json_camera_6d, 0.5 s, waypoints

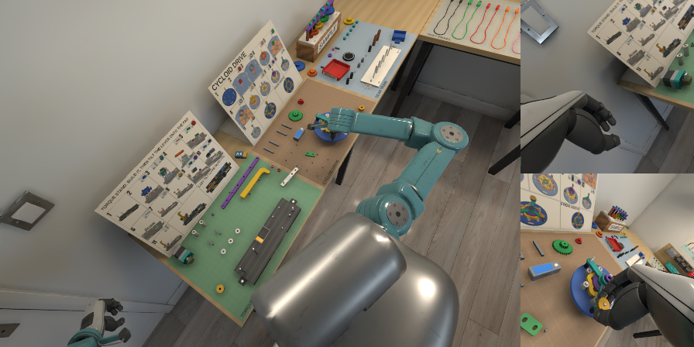R 274 -155 989, 12 47 87, 30 -86 42, 18, tips 16 29 124, 24 62 126, 7 63 125. L -392 392 732, 13 47 87, 63 64 -45, 16, tips 15 -31 125, 24 -63 126, 7 -63 126. Base. Camera 916, -13 -47 -87
{"right": {"position": [0.274, -0.155, 0.989], "rotation": [-0.947, -0.208, 0.246, 0.298, -0.857, 0.420], "gripper": 0.018, "thumb": [0.016, 0.029, 0.124], "index": [0.024, 0.062, 0.126], "middle": [0.007, 0.063, 0.125]}, "left": {"position": [-0.392, 0.392, 0.732], "rotation": [0.769, -0.603, 0.212, 0.625, 0.641, -0.445], "gripper": 0.016, "thumb": [0.015, -0.031, 0.125], "index": [0.024, -0.063, 0.126], "middle": [0.007, -0.063, 0.126]}, "base": [0.000, 0.000, 0.000]}

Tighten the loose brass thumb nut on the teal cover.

{"right": {"position": [0.276, -0.154, 0.989], "rotation": [-0.983, 0.178, 0.054, -0.128, -0.860, 0.494], "gripper": 0.028, "thumb": [0.016, 0.024, 0.124], "index": [0.025, 0.069, 0.126], "middle": [0.007, 0.069, 0.125]}, "left": {"position": [-0.392, 0.392, 0.732], "rotation": [0.769, -0.604, 0.211, 0.625, 0.641, -0.445], "gripper": 0.016, "thumb": [0.015, -0.031, 0.125], "index": [0.024, -0.063, 0.126], "middle": [0.007, -0.063, 0.126]}, "base": [0.000, 0.000, 0.000]}
